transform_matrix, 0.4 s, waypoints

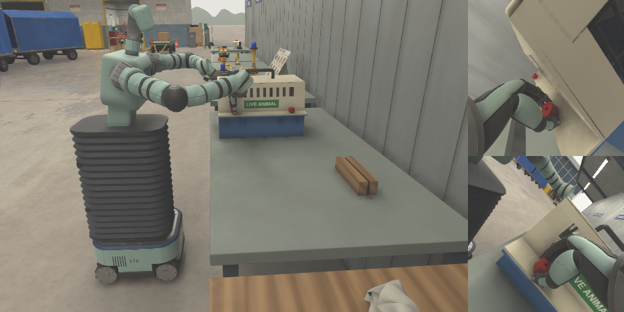R 531 -167 146, -3 23 -97, -11 97 24, 25, tips 13 18 104, 18 56 105, 4 55 106. L 533 169 146, 24 -2 -97, -97 10 -24, 25, tips 13 -18 105, 18 -56 105, 3 -56 105. Base. Camera 460 -1630 507, 4 93 -37, 100 -5 -2
right matrix: -0.993 -0.110 -0.029 0.531 -0.114 0.965 0.235 -0.167 0.002 0.236 -0.972 0.146; gripper: 0.025; thumb: 0.013 0.018 0.104; index: 0.018 0.056 0.105; middle: 0.004 0.055 0.106
left matrix: -0.100 -0.967 0.235 0.533 -0.995 0.098 -0.022 0.169 -0.002 -0.236 -0.972 0.146; gripper: 0.025; thumb: 0.013 -0.018 0.105; index: 0.018 -0.056 0.105; middle: 0.003 -0.056 0.105
base: 0.000 0.000 0.000

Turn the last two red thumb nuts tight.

right matrix: -0.951 0.299 0.073 0.530 0.308 0.927 0.216 -0.167 -0.004 0.228 -0.974 0.145; gripper: 0.008; thumb: 0.013 0.028 0.103; index: 0.018 0.051 0.104; middle: 0.004 0.052 0.104
left matrix: -0.504 -0.840 0.202 0.532 -0.864 0.490 -0.115 0.169 -0.002 -0.232 -0.973 0.145; gripper: 0.008; thumb: 0.013 -0.027 0.103; index: 0.018 -0.051 0.104; middle: 0.003 -0.053 0.104
